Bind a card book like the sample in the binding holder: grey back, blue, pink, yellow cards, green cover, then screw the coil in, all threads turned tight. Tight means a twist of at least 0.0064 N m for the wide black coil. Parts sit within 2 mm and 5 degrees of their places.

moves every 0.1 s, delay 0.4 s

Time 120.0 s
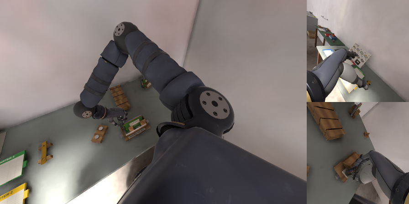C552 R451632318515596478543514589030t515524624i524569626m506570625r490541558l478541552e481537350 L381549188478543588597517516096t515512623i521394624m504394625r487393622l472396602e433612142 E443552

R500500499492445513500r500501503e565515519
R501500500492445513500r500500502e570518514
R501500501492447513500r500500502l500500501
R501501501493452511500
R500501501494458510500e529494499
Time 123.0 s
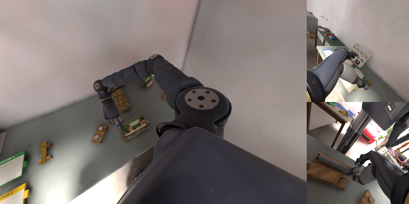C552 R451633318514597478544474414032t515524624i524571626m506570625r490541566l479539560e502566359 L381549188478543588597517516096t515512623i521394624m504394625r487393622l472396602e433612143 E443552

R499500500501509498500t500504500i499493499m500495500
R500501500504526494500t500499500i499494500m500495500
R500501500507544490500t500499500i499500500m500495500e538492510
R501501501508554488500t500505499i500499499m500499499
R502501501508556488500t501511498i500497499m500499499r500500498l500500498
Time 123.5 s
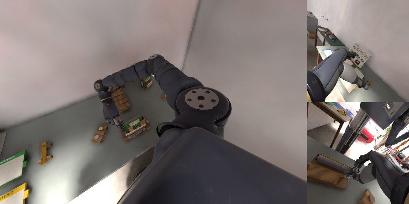C552 R451633318514597478538474411021t515528625i524563626m506564625r490541566l479539560e503567359 L381549188478543588597517516096t515512623i521394624m504394625r487393622l472396602e433612143 E443552

R502501501508556488500t501514496i499494498m500497498r500500497e547485504
R501501500508554489500t501512497m500495498l501500497e537478502
R500500499506545491500t501512497i499493498m500494498r500500497
R500500499505535493500t501511497r500500497l501501497
R500500500504531493500e507485500
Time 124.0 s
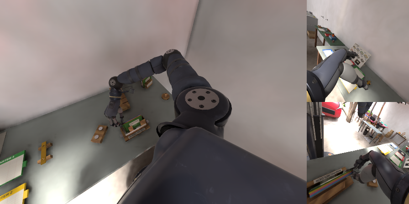C552 R451633318515597479448490415018t515530624i524562626m506563625r490541564l479539558e525561363 L381549188478543588597517516096t515512623i521394624m504394625r487393622l472396602e433612142 E443552

R500500500504530493500r500500497l500500498
R501500499504529494500l500500498e506498499 Le500500500
R500500499504529494500
R500501500504529493500r500501498l500501498
R500501500505532493500
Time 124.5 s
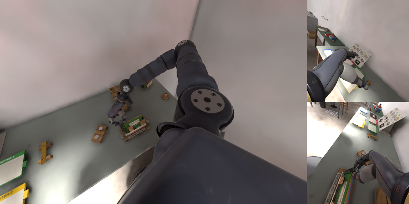C552 R451633318515597478406507467018t515530624i524562626m506563625r490540560l479540554e534552364 L381549188478543588597517516096t515512623i521394624m504394625r487393622l472396602e433612143 E443552

R500501500506536492500
R499500500506540491500t502511497i498493498r499501499l500501499
R499501500506546490500
R499501500507552489500e449509498
R499501500508555488500r500501499
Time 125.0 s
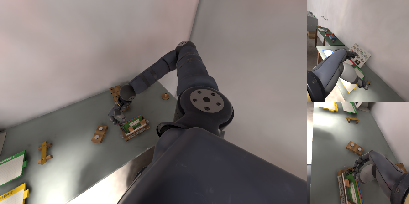C552 R451633318515597478405520524017t515530624i525562626m506563625r490541557l479541552e532555364 L381549188478543588597517516096t515512623i521394624m504394625r487393622l472396602e433612143 E443552

R499501500509555487500e439510489
R500501499508555486500
R500501499508555486500e451509484
R501501499507555487500e454492484
R500501500507554487500e458476485
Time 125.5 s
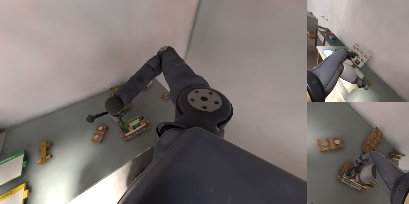C552 R451634318513597478467525591018t515530624i524562626m506563625r490542556l478541551e508560362 L381549188478543588597517517096t515512623i521394624m504394625r487393622l472396602e433612143 E443552

R500500500506542490500e470478488
R499500500504525494500e481485491
R500500498502515496500e487483494
R501500498501513496500t501508498i499495498m500496498e475458484
R501500500501513497500e469445476
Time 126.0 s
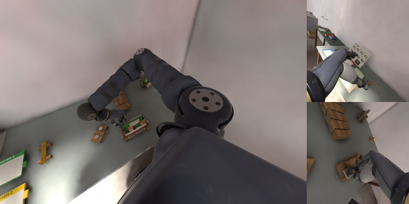C552 R451634318514597479558510581018t515530624i524562626m506563625r490543556l478541551e486556354 L381549188477543588597517517096t515512623i521394624m504394625r487393622l472396602e433612143 E443552

R499500502502514497500e474453475
R499500501502514497500i499495499e481468478
R500500501502513497500e484480481
R501500501501509498500e491487488
R501500501500504499500
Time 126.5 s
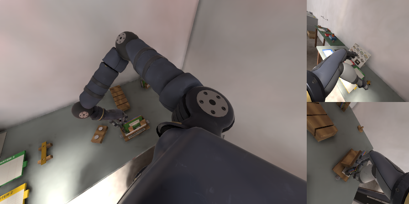C552 R451635318514597478578502563018t515529624i524562625m506563625r490543556l478541551e474537345 L381549188478543588597517517096t515512623i521394624m504394625r487393622l472396602e433612143 E443552

R500500500500501500500
hold
hold
R500499500500499500500t501507499m500496499
R500499500500498500500t501503499i500498499m500498499
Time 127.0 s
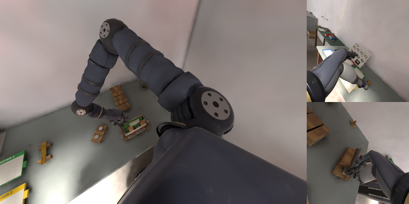C552 R451634318514597478586499551018t515529624i524562626m506563625r490543556l478541551e470531339 L381549188478543588597517517096t515512623i521394624m504394625r487393622l472396602e433612143 E443552

R500500500499496501500t500500499i500501500m500501500
R500500500498491502500t500499500i500502500m500502500e505503506
R501500500496474506500t500497500i500503500m500503500e515512517
R502500500494456510500t500496500i500504500m500504500e526519526
R501500500493448512500t500496500i500507500m500505500r500498502l500499502e535526531
